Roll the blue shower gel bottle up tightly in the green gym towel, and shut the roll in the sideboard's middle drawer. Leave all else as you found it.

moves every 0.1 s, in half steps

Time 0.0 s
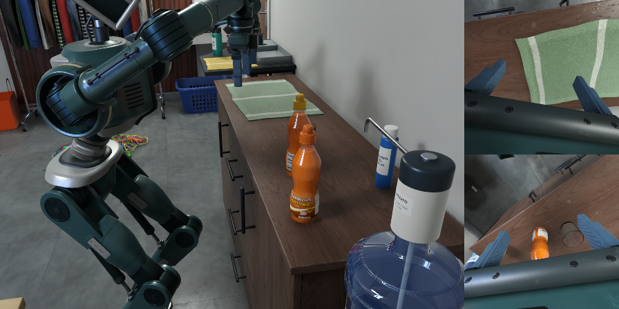C526 R504578526501600500520500598110e466537462 L514596628501600500519500598110e451562664

hold
L510512492508510494500
L526532478521526483500e518506494
L562538466532538463500
L605532461533546443500
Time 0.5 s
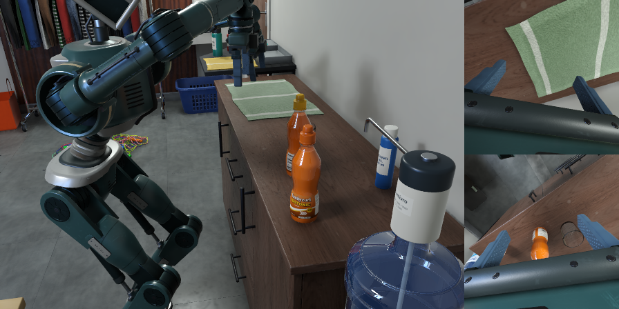C526 R504578526501600500520500598110e466536462 L524602624521597514536479591110e454562663

L633506456527550428500
L641482450519548424500
L637456442513548425500
L627438433508550428500
L611424421508556428500
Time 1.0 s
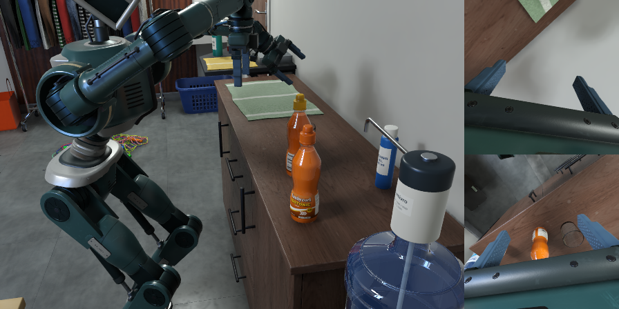C526 R504578526501600500520500598110e466536462 L555596610575565507544442568110e461562660

L596418407510562428500
L574420395512568431500
L550428387515574434500
L522450390524578440500
L499478401532580446500
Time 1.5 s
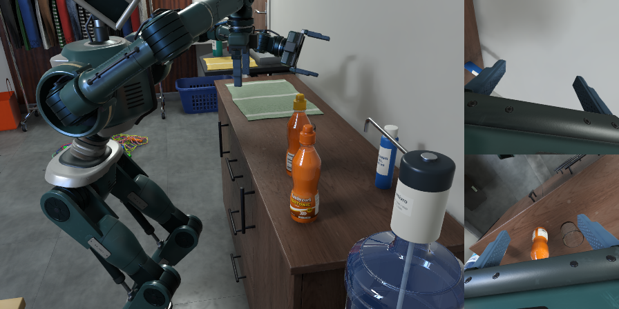C526 R504578526501600500520500598110e466536462 L572578580586514451530408527110e467564657

L481514431541578453500
L470550465548574459500
L468570496548564467500e504524499
L471576517541550476500
L480556520526530486500
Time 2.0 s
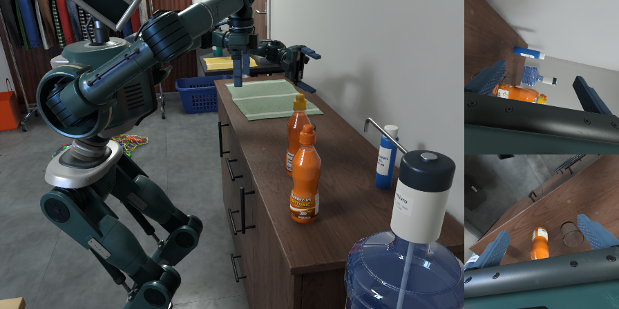C526 R505578526501600500520500598110e466537462 L565591575554518418504402481110e470571655

L491522510512512495500
L498504501
hold
hold
L500498500 E490499
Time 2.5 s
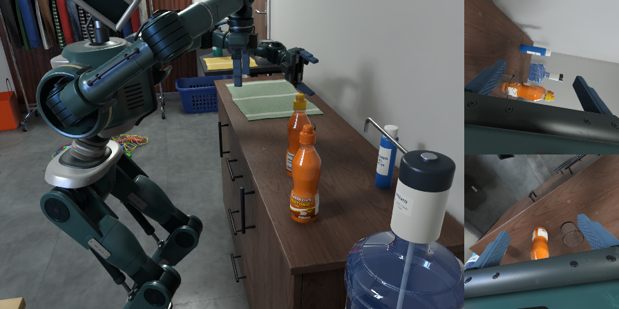C526 R504578526501600500520500598110e466537462 L564594576550521416501403476110e470571655

E465497
E434495
E412494
E410493
E432495
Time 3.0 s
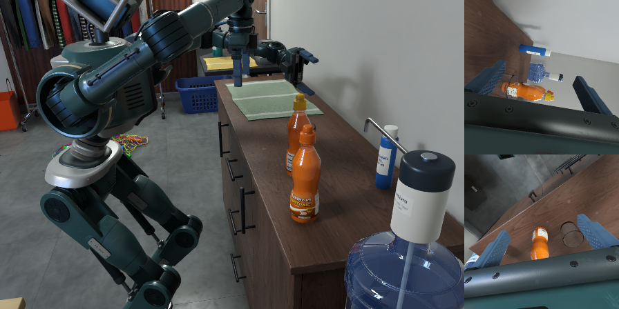C526 R504578526501600500520500598110e466537462 L564594576550521416501403476110e470571655

hold
hold
hold
hold
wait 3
B501502504
